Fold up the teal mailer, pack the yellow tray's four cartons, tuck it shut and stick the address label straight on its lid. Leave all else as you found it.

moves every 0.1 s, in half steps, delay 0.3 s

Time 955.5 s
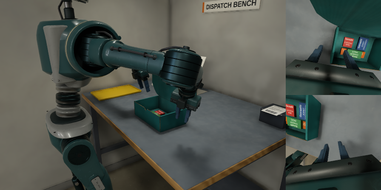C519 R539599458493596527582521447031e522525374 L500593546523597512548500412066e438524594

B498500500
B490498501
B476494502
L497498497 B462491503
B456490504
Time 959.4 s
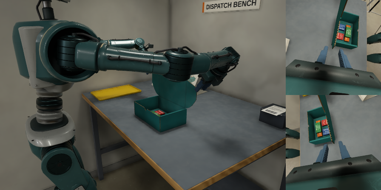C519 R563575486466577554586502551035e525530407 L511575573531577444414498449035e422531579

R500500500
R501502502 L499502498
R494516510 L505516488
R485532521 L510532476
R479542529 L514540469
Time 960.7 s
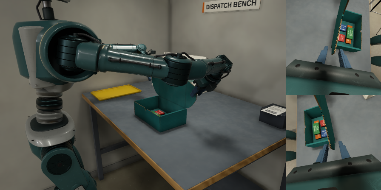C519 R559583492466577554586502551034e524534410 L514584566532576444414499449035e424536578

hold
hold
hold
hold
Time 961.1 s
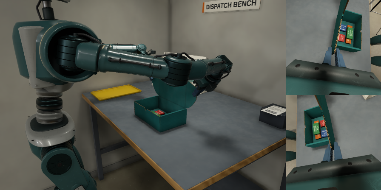C519 R559583492466576555586502551003e524534410 L514584566532576444414498449008e424536578

R493500496500520500500 L492500494500480500500e464492519
R483500492499542498500e495492416 L484500488502460499500
R470500488499560498500e488484393 L475500478502440499500
R464500489499568498500 L473502472502432499500
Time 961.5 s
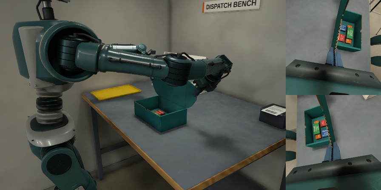C519 R559583492466576555586502550002e524534407 L514584566532576444414498448002e421535579

R465500493499568498500 L477502469502434499500
R466502499500560500500 L483502469500442500500
R469502502500554500500 L487502470500446500500
R468502505500552500500e497498488 L489502470499446498500e485514500
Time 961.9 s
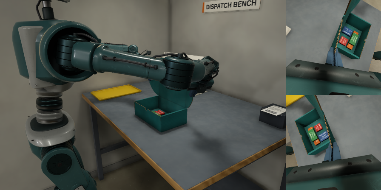C519 R554583490490577563599500515002e522532391 L510584563551577461439500421002e407533584

R467504509502554499500e496528499 L491504467499446498500e496544493
R466504512502558499500e496556514 L495504466499444496500e510564485
R467504516504560499500e494572531 L498504465499440496500e527572478
R466506520506570498500e496584559 L504506462500430494500e554580464
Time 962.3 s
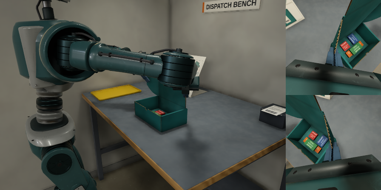C519 R547583490518576562597499474002e520528384 L506584557563576486476502403002e400531586

R464506527507580496500 L506508457499420490500e583578449
R469506530509580495500 L509506460499420488500e596566442
R475506528509570495500 L512506468499430488500
R477512515513548488500 L503512474503452482500
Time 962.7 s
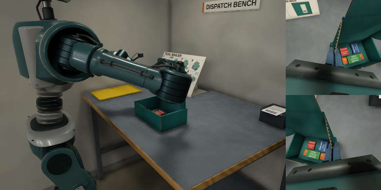C519 R540584493549573547570499429002e519546395 L506585548565573521528502404002e410549578

R477520500518524476500 L490520480511474474500
R476528488522506467500 L479528485519494465500
R476534482520496461500 L473534487523504462500
R480538481517490458500e479530469 L473538491527510463500e456526500
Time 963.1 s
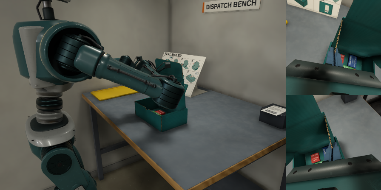C519 R534586497570565528534503406002e517555410 L507587542559565549566497425002e421559569

R484540480515486456500e481524468 L474540495529514465500e459520501
R488538480511482457500e484520471 L477538498531518470500e461514503
R492536479505480459500e486514473 L478536502532520474500e466510503
R496524487503486472500e492508486 L486524502522516483500
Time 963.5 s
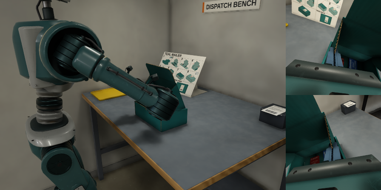C519 R530592495583541538538508408002e513561404 L502592540573541555563493422002e415564568

hold
R500502500499500498500
L500500500500500500500
hold
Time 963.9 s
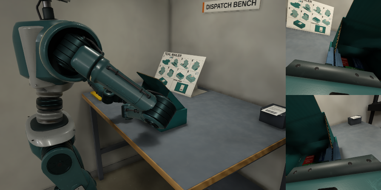C519 R528599491585514551551501414002e510564399 L498600540585514550551500414002e408566569

L500500500500500500520
hold
hold
hold
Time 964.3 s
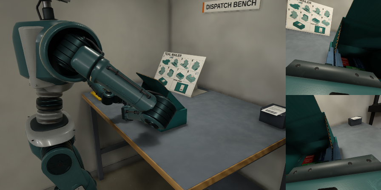C519 R528599491585514551551501414002e510564399 L498600540585514551551500414002e408566569

L498500501
L480496489
L458494477500502500500
L444492470502502501500
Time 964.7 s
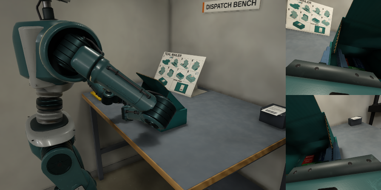C519 R528599491585514551551500414002e510564399 L498600540585514551551500414022e408566569

L442490471502502501500e478504502
L441492496e466490514
L438492532500500500540e448472529
L450478560501502504540e436446545
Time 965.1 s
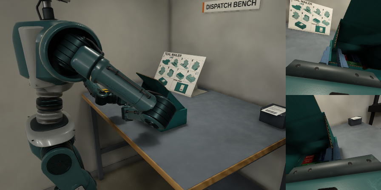C519 R528599491585514551551501414002e510564399 L488598534586514550550501413022e403567569

L472456570503508510540e434422554
L504440567510522526533e439392557
L530436556515538546500
L542440540515542552500
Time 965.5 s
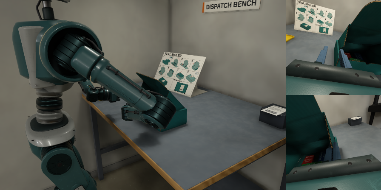C519 R528599491585514551551501414002e510564399 L478593544587517547547503412046e391557577

L543448527514540548500
L541454520513536544500
L544456515513534544500
L544458508513534544500
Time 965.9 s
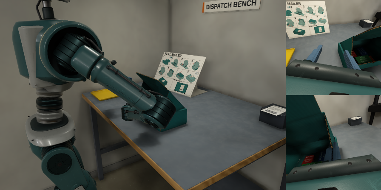C519 R528599491585514551551500414002e510564399 L485581553587542527517524405070e383534585

L546460502513536544500
Re500502500 L550462492511538547500e579420499
L555462480514540550500e599428491
L556464463515542554500e617446479
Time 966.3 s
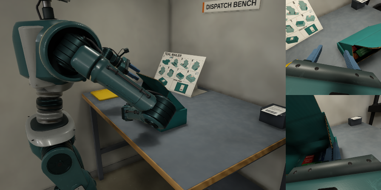C519 R528599491585514551551500414002e510564399 L494572556575565511485534407070e390520587

L556472441516544556500e637454461
L553480423515544552500e646456442
L550486411514540548500
L540494408512534542500
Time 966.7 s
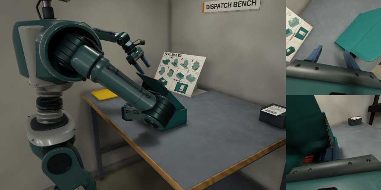C519 R528599491585514551551500414002e510564399 L506565549548588501447530421070e413508583

L534502405510528537500
L529506411508524529500
L523506421508520523500e574494423
L514506446506514515500
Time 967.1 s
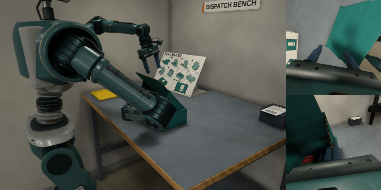C519 R528599491585514551551500414002e510564399 L515563530518598501421515440070e440503567

L506502476502506508500
hold
R501500502
hold
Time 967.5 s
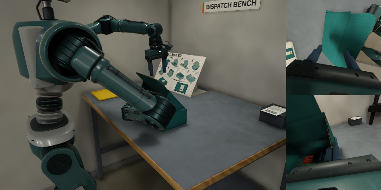C519 R528599491585514551551500414002e510564399 L518564518506600504414507449070e451502556

L495506497
L487516491
L480522489
L478522488499500502500
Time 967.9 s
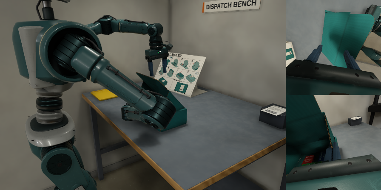C519 R528599491585514551551501414002e510564399 L518564518506600503414507449070e450502556

L480526489
L480534489497500505500
L483540490
L488548493
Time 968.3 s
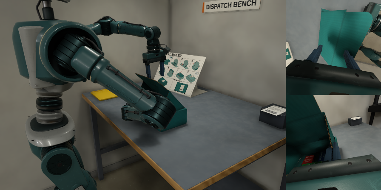C519 R528599491585513551551500414002e510564399 L514568515505600503414506449070e450504557

L495548497
L505546503501500498500
L510540506503500495492e505512496
L512536507504500493500
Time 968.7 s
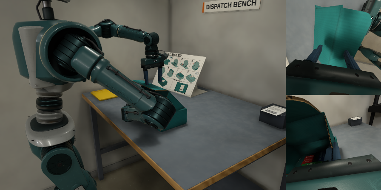C519 R528599491585513551551500414002e510564399 L511576514503600502414504449070e450508558

R500498500 L510528507507500490479
L510524507509500487500
L510516507510500483485
L510514507512500478500
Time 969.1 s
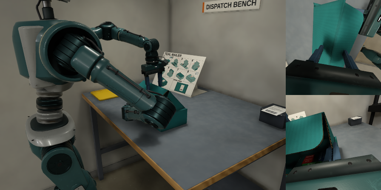C519 R529599491585514551551500414002e510564399 L513582514506600503414507449059e451510558

L505512505511500480500
R498498501500500500500 L503510503507500488500
hold
hold
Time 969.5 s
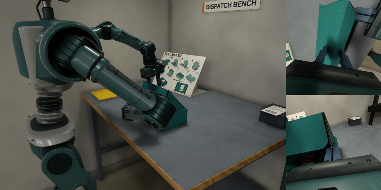C519 R529599491585514550551500414002e510564399 L514584515520597512416523451041e450509558

R498498501500500500518
hold
hold
hold
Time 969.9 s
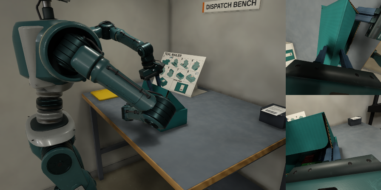C519 R529599491585514550551500414002e510564399 L514584516522597512417525451041e450509558

R499502496
R479500485
R457494473500498500500
R445492466498498499500
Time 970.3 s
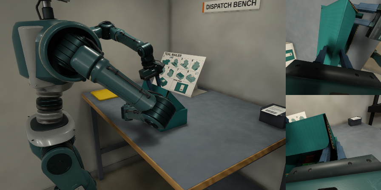C519 R528598491585514550551500414020e510564399 L514585515522597512417525451041e450509558

R449492460e493504477
R474494445e499488461
R507494429499500502500e502468435 L502506501502500499500
R547484431492500515500e512436418 L496516499507498490500
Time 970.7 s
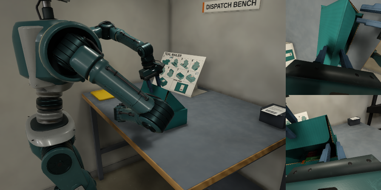C519 R518597484585514551552499414020e508565395 L514585515522597512417525451041e450509559

R570474441485500527500e516412417 L488528493514500477500
R579466449482500532500e511402420 L483538490518500470500
R570470455482500530500e503408431 L483542490520500467500
R558474463484500525500 L485540492518500470500
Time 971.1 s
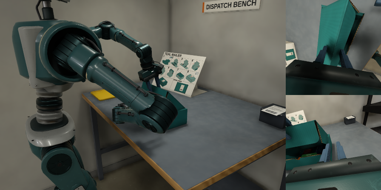C519 R525594470583525550552499415020e510553379 L513587515529594517419534452041e450509558

R544480471489500520500 L488538493517500470500e519520478
R525490485493500512500 L490536494517500472500
R509496495 L491532496516500475500
R502500499 L495520497
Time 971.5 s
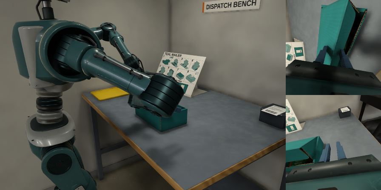C519 R536589463577544547552499415020e510540369 L510594513547584528428554457041e452511556

L498510501503500495500
hold
hold
hold
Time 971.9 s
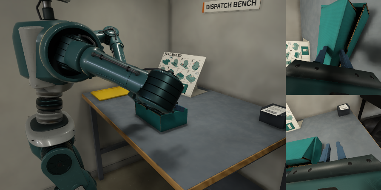C519 R538588461575547546553499415020e509536366 L508599512558574534437568462041e455516552

hold
hold
R499500502
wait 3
L493504498485500529519
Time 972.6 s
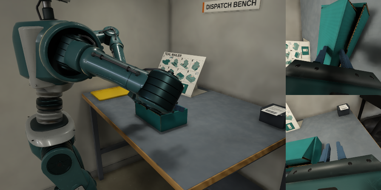C519 R538588462575547546552499415020e509537367 L508599512559573534437568463041e455516552

L483506492468500555539
L478504488460500563500
L474506482463500560535
L479512483469500550500
L484522486474500541500
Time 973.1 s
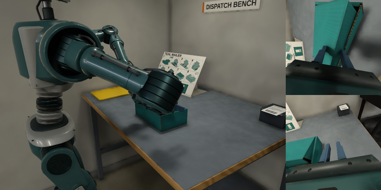C519 R538588462575547546553499415020e509537367 L507599511543586527426551456050e453514555

L490528493481500528500
L495530497488500518500
L498528499494500510500
L499524498
